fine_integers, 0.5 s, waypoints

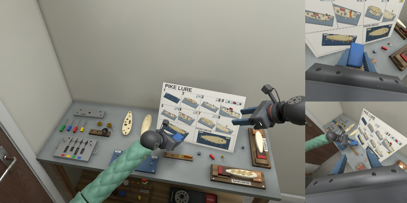R 589 60 1244, 38 66 -64, 87 -50 0, 60. L 682 299 945, 62 -48 -62, -61 -79 0, 40. Base. Camera -58 242 1879, 72 16 -68, 20 -98 -3
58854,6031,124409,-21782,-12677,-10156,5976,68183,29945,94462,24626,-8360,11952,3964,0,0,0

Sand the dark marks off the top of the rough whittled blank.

58834,6051,124421,-21776,-12677,-10157,5976,65156,17274,94644,22299,-11488,10893,3007,2,0,-4
